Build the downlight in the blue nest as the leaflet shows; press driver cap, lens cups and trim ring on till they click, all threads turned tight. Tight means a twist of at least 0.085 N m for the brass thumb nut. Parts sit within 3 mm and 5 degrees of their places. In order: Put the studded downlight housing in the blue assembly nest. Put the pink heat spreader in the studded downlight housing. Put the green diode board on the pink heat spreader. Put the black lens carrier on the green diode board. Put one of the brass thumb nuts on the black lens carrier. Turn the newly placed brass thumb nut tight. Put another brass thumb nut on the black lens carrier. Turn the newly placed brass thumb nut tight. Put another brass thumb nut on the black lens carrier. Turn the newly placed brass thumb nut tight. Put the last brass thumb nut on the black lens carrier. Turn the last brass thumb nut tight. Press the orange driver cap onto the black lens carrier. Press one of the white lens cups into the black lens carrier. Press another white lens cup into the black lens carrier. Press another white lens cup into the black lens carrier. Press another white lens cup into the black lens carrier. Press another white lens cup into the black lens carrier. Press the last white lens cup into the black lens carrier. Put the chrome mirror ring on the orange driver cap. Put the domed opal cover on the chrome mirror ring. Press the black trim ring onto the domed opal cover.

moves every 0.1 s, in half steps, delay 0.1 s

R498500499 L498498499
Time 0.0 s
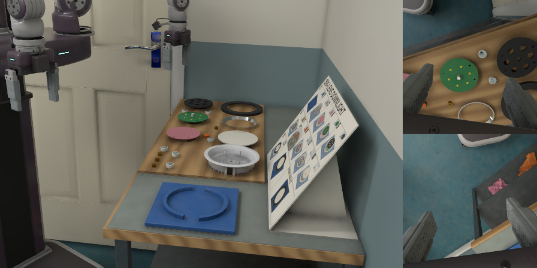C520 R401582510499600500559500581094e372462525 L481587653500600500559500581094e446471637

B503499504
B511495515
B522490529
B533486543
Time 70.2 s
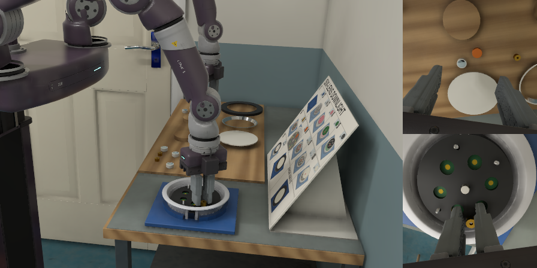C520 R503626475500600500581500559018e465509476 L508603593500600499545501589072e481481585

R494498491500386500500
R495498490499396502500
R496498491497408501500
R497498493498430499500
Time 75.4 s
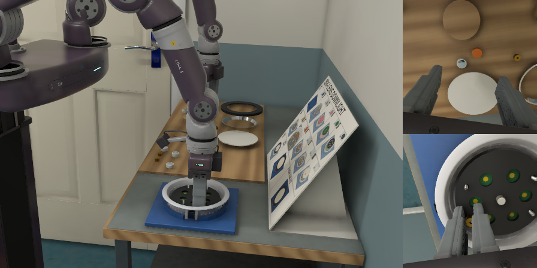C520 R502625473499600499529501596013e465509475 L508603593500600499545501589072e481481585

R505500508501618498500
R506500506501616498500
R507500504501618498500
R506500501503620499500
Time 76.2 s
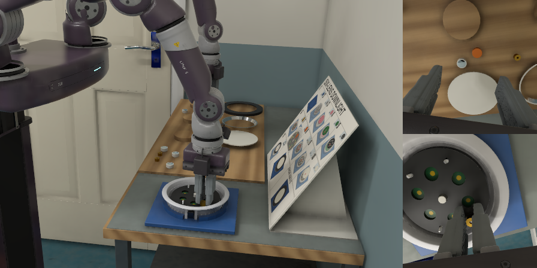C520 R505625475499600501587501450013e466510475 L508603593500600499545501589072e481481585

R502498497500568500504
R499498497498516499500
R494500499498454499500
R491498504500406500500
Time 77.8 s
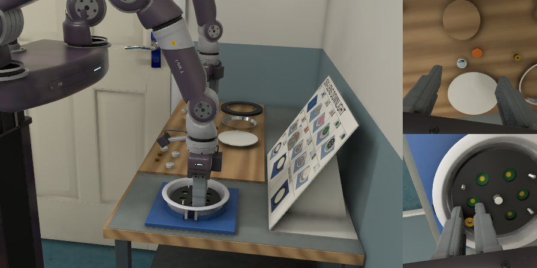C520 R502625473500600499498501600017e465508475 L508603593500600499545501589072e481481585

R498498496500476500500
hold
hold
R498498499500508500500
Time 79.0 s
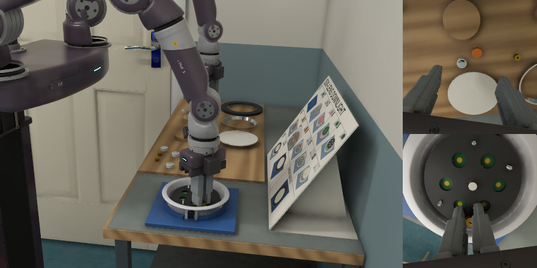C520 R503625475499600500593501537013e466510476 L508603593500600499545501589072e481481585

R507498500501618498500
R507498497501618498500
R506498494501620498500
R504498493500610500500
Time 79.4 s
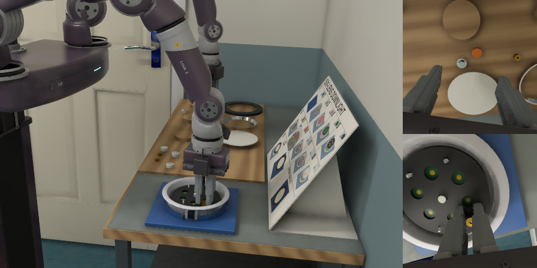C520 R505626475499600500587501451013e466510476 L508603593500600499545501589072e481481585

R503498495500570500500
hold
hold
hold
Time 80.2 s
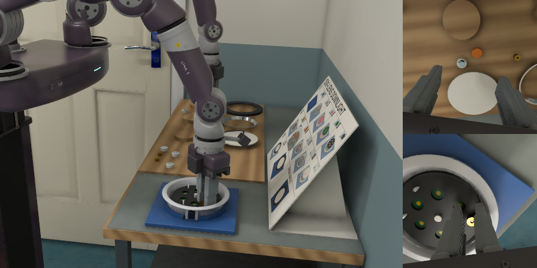C520 R506625474499600500559501419017e466510475 L508603593500600499545501589072e481481585

R497500501500474500500
R493500503500428500500
R491498504500396500500
R489498503501386498500
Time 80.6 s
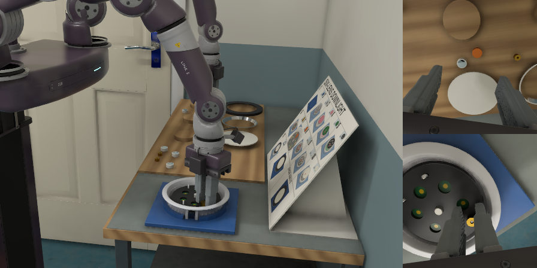C520 R505625475499600500589501454017e466510476 L508603593500600499545501589072e481481585

R488498500501382498500
R489498498500382500500
R490498496500384500500
R490498494500384500500
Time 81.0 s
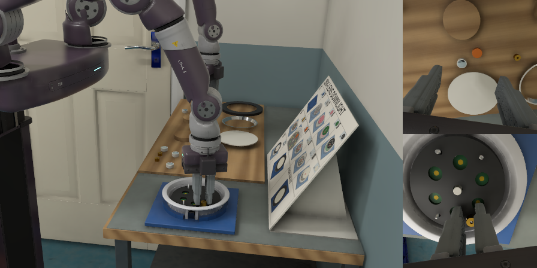C520 R503625475499600500592500540017e466509476 L508603593500600499545501589072e481481585

R491498492498384499500
R491498492498384499500
R494498491500390500500
R495498492499402502500
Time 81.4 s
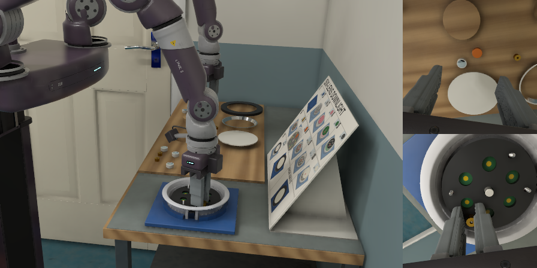C520 R502625473500600500530500595017e465508475 L508603593500600499545501589072e481481585

R497498493500418500500
R499498494500442500500
R498498496500464500490
hold
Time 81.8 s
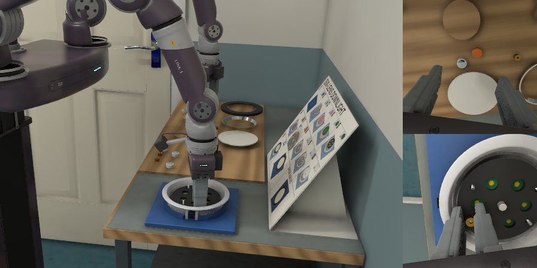C520 R502625472500600500483500599013e465508474 L508603593500600499545501589072e481481585

hold
hold
R497498501500528500500
R500498504500574500500
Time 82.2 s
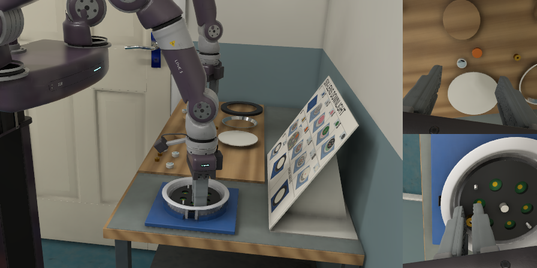C520 R502625473500600500490500600012e465508474 L508603593500600499545501589072e481481585

R500498507500606500500
R500500507500616500500
R503500507500618500500
R504498505500620500500
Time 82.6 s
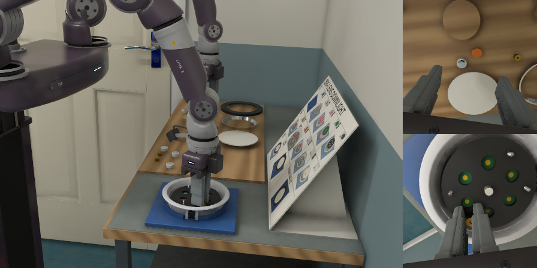C520 R503625474499600499568501573012e466509476 L508603593500600499545501589072e481481585

R505498503501618498500
R505500503501620498500
R506498501501618498500
R507498500501616498500
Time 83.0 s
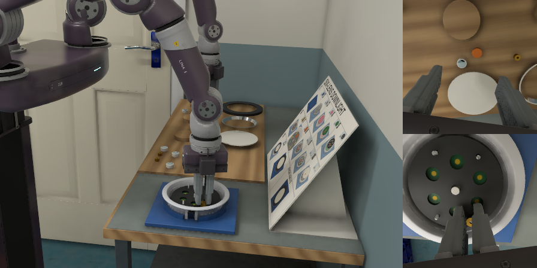C520 R504625475499600500600501492012e466510476 L508603593500600499545501589072e481481585

R508498495501618498500
R506498494501618498500
R503498495500592500510
R500498496500544500505
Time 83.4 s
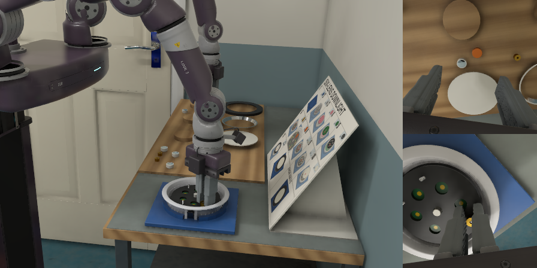C520 R506625474499600500563501422012e466510475 L508603593500600499545501589072e481481585

hold
hold
R496500502500472500500
R493498503500426500500
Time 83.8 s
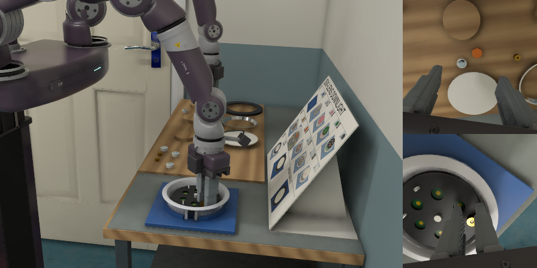C520 R506625474499600500565501424017e466510475 L508603593500600499545501589072e481481585

R491498504500394500500
R489498503500384500500
R490498501500384500500
R489498498500384500500
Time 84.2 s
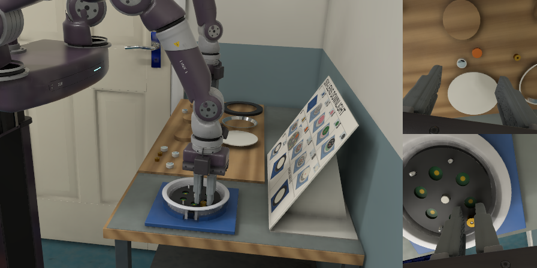C520 R504625475499600500600501496017e466510476 L508603593500600499545501589072e481481585

R489498495500382500500
R489498495500384500500
R490500494500384500500
R494500491500384500500
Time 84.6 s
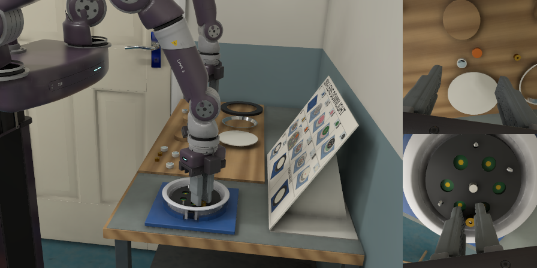C520 R502625474500600500566501575017e465509476 L508603593500600499545501589072e481481585

R494498491500390500500
R495498492500400500500
R497498493500418500500
R499498494500442500500
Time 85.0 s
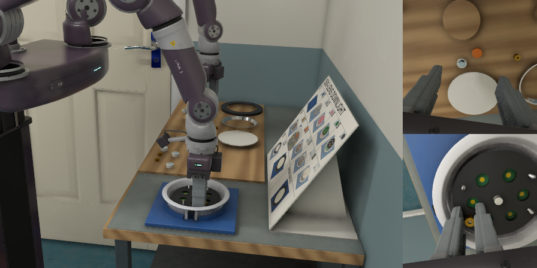C520 R502625473500600500498500600017e465508475 L508603593500600499545501589072e481481585

R498498496498466499490
hold
R498498499500498500500
hold
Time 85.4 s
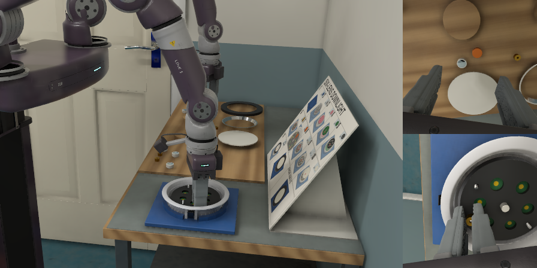C520 R502625472500600500482500598012e465508474 L508603593500600499545501589072e481481585

R497498501500526500495
R498498503500574500500
R500498507500606500500
R502498508500616500500
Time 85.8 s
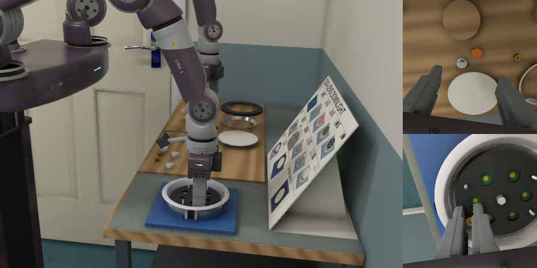C520 R502625473499600499530501595012e465509475 L508603593500600499545501589072e481481585

R503498507501618498500
R503498507501618498500
R504498505501618498500
R506498501501618498500
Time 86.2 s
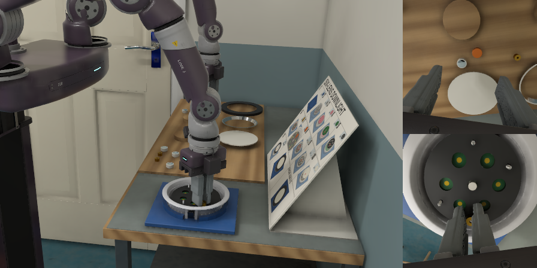C520 R503625475499600499593501536012e466509476 L508603593500600499545501589072e481481585

R507498500501618498500
R508498498501618498500
R508498495501618498500
R506498494501620498500
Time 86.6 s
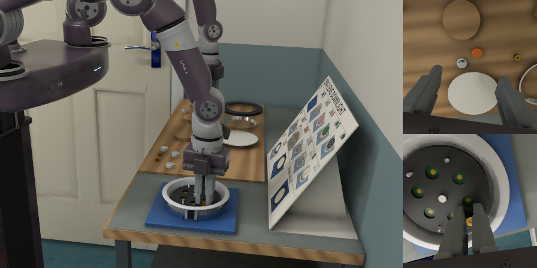C520 R505625475499600500586501450012e466510476 L508603593500600499545501589072e481481585

R503498495501590498500
R499498497500542500500
R498498499
hold
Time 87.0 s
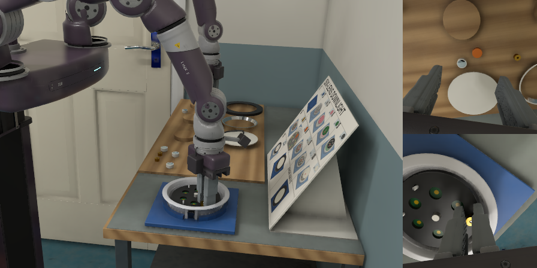C520 R506625474499600501559501419012e466510475 L508603593500600499545501589072e481481585

R498498499500500500500
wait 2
R498498499500500500510
R498498499500500500505
hold
